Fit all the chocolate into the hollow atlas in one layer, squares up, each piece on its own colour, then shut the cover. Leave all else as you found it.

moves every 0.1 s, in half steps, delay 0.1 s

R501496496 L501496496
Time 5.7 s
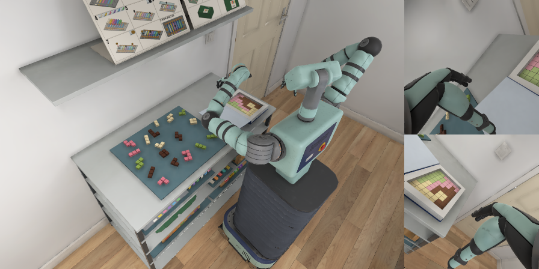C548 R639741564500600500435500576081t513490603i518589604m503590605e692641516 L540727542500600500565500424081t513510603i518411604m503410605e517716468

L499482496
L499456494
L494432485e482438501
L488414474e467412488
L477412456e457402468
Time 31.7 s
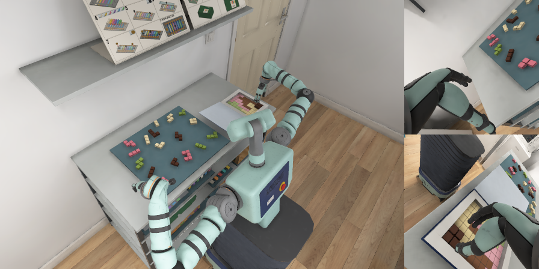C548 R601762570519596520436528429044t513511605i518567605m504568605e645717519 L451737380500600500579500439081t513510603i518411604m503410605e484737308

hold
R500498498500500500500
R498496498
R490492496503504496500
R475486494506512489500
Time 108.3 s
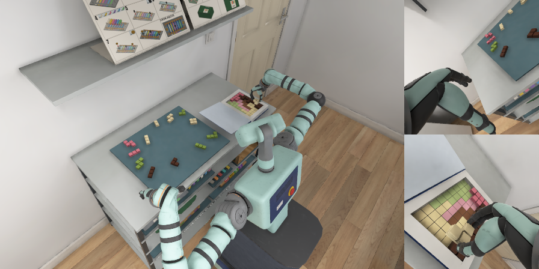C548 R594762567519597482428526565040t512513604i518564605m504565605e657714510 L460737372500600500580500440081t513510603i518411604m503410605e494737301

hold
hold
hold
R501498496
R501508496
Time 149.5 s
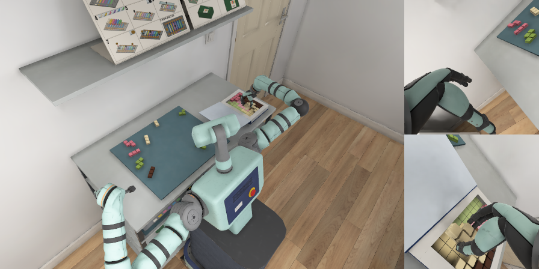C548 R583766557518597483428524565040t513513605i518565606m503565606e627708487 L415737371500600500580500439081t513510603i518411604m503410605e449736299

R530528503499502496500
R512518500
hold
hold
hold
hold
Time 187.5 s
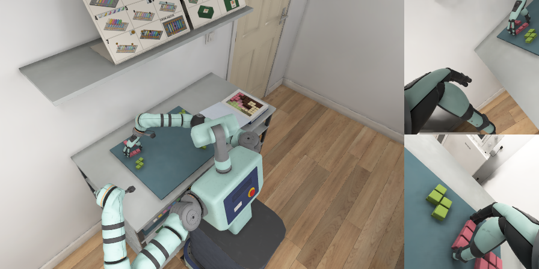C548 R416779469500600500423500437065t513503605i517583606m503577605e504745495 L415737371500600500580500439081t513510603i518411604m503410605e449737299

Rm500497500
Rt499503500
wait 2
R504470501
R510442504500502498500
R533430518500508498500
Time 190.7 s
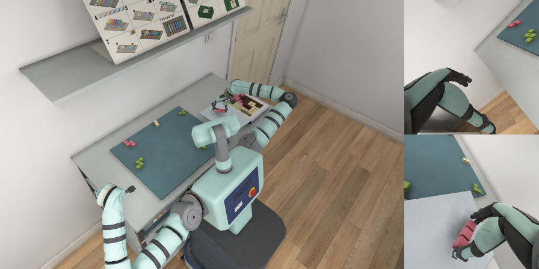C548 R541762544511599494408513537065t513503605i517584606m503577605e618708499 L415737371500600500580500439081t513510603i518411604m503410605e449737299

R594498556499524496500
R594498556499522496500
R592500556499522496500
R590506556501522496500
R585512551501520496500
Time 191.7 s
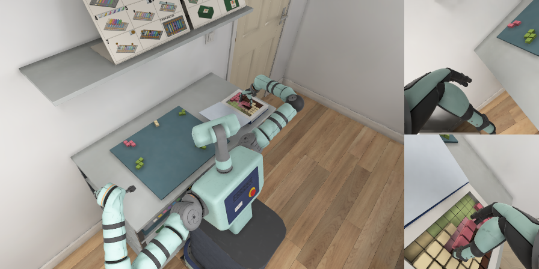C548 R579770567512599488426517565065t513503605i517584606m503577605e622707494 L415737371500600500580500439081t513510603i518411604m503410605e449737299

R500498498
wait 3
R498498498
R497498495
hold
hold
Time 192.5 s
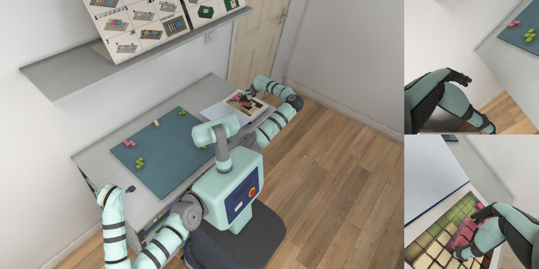C548 R578770567512599488425517564065t513503605i517584606m503577605e622707494 L415737371500600500580500439081t513510603i518411604m503410605e449737299

hold
R502500498495498505500
R504504501488496512500
R504504503486496514500
R504506501488496512500
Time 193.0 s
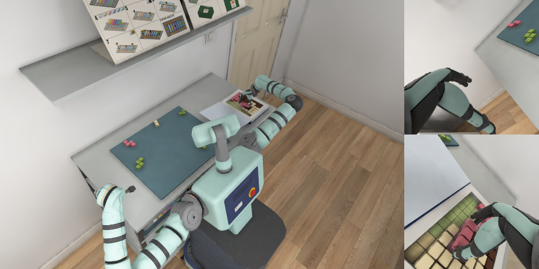C548 R578771567505598480422516561065t513503605i517584606m503577605e621709496 L415737371500600500580500439081t513510603i518411604m503410605e449737299

R502510498492498509500
R502514498
R502514498
R500510498
R503506496
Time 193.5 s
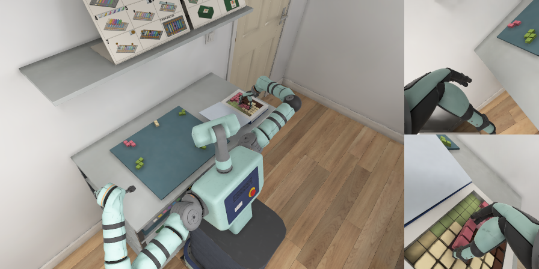C548 R579775567502597478422515560065t513503605i517584606m503577605e621711498 L415737371500600500580500439081t513510603i518411604m503410605e449737299

hold
hold
R502498498
hold
hold
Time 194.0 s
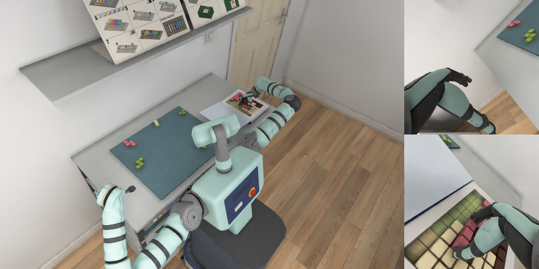C548 R579776567502598478422515560065t513503605i517584606m503577605e621711498 L415737371500600500580500439081t513510603i518411604m503410605e449737299

Rt500502500m500497500
Rt500501500m500499500
Rt500499500m500501500
Rt500499500i500501499m500502500
Rt500498500i500502499m500502500
Ri500501500
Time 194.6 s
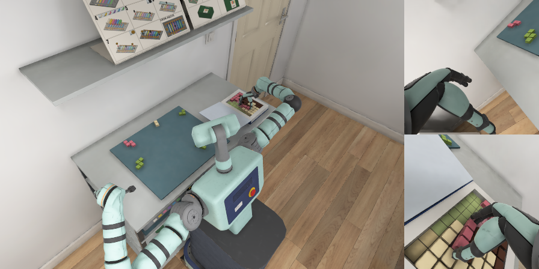C548 R579776567502597478422515560068t513501605i517583606m503579605e621711498 L415737371500600500580500439081t513510603i518411604m503410605e449737299

Rt500496500i500501500m500503500
R503496496m500503500
R505496493t500497500
Ri500498500
hold
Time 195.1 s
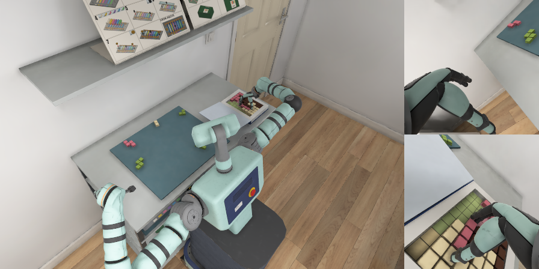C548 R580776566502597478422515560073t513497605i517582606m503582605e621710497 L415737371500600500580500439081t513510603i518411604m503410605e449737299

R500494502
R495490503
R495484503
R498480502
R500484500
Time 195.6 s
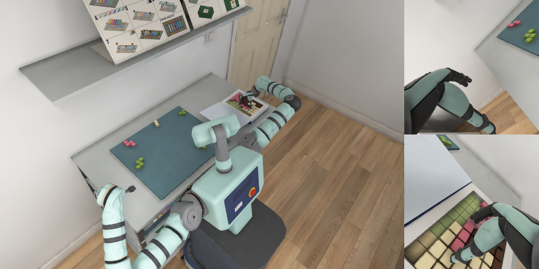C548 R579773567502597478422515560073t513497605i517582606m503582605e621710498 L415737371500600500580500439081t513510603i518411604m503410605e449737299

hold
hold
hold
R497474495
R487450492i501500499
R459452479502500500500t500503501i501500500m501499500
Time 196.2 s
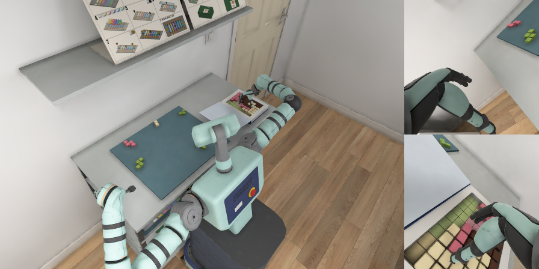C548 R577768566502598478422515560073t513497605i517581606m503582605e621709497 L415737371500600500580500439081t513510603i518411604m503410605e449737299

R426464467504502501500t500501500
R409476460t500503500i500499500m500499500
R405486460502502500500t500503500i500498500m500499500
R405492460504502501500t500499500i500501500
R406496458504502503500t500503500i500499500m500498500
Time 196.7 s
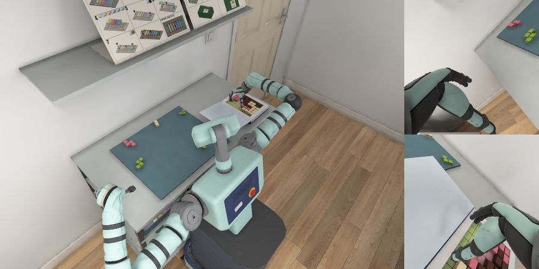C548 R553762557503598481423514562069t513500605i518581606m504581605e619707498 L415737371500600500580500439081t513510603i518411604m503410605e449737299

R406496458504502503500t500499500m500499500
R405496460504502503500t500501500i500499500
R405498460504502503500t500499500m500499500
R406498458504502503500t500501500
R406498458504502501500t500503500i500498500
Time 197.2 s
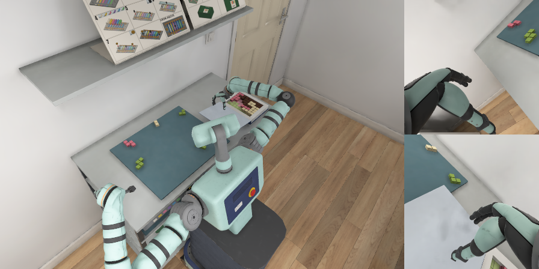C548 R526762546501599485424511564068t513500605i518580606m504579605e611714509 L415737371500600500580500439081t513510603i518411604m503410605e449737299

R405498460504502501500t500501500m500499500e439550561
R405496460504502503500t500501500i500499500m500498500e426544556
R404496457504502503500t500499500e414544552
R406498458504502503500m500499500
R406498458504502501500t500502500i500499500
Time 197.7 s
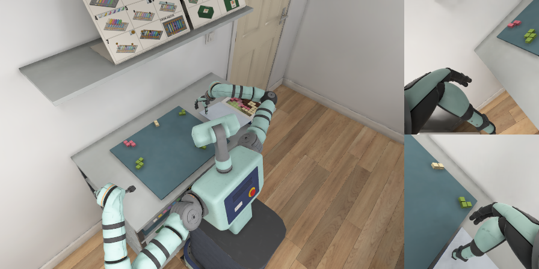C548 R501762537501599488425509566064t513501605i518579606m504578605e590726524 L415737371500600500580500439081t513510603i518411604m503410605e449737299

R406498458504502501500t500499500i500500499
R407496460504502503500t500502500i500499500m500498500
R407496460504500503500t500499500m500499500
R408498458504500501500i500498500
R408498458504502501500t500502500i500497500m500499500
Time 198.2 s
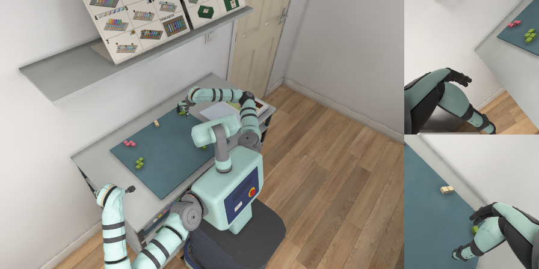C548 R472762525501600492426506567063t513502605i518577606m504576605e561731528 L415737371500600500580500440081t513510603i518411604m503410605e449737299

R405498460506502501500
R405498460506502503500t500499500i500500499
R407496460504502503500t500499500i500499500
R409498460504502503500t500502500i500497500m500499500
R409500462504502503500t500498500i500500501m499500500
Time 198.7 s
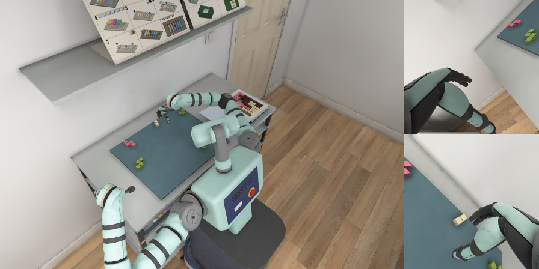C548 R447762515501600496427504568061t513502605i518575605m504576605e532731520 L415737371500600500580500440081t513510603i518411604m503410605e449737299

R407502462504502503500t500502500i500498500m500499500
R409508462504502501500t500500499i500502500m500501500
R417516466504502501500
R430524470504500503500
R454530482t500499500
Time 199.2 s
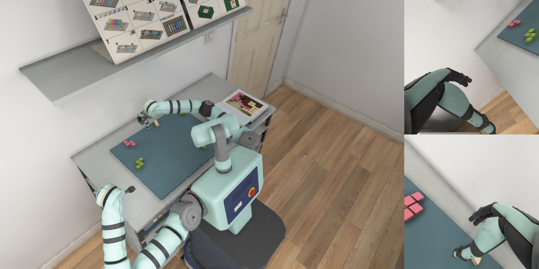C548 R421765505501600499429502570060t513503604i518575606m503576605e509732502 L415737371500600500580500440081t513510603i518411604m503410605e449737299

R479530494
R496520501
hold
hold
hold
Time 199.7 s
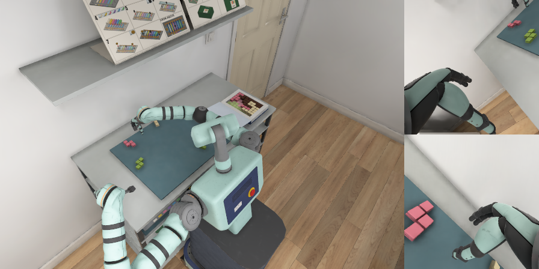C548 R416771503500600500428501570061t513502604i518576606m503576605e507735500 L415737371500600500580500439081t513510603i518411604m503410605e449736299

hold
hold
R506496501
R508496501
hold
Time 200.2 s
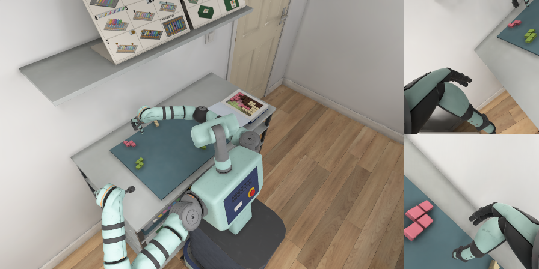C548 R417771503500600499428501570061t513502604i518576606m503576605e508735500 L415737371500600500580500439081t513510603i518411604m503410605e449737299

R504498501
hold
hold
B500504500
B500515500
B499530500
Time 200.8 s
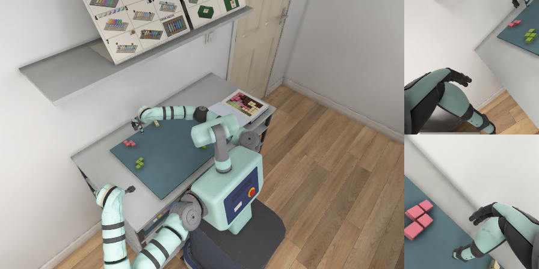C548 R415771501500600499428501570061t513502604i518576606m503576605e506735498 L413736369499600499580500439081t513510603i518411604m503410605e447737297

B498542500
B498545500
B499538500
B499524501
hold
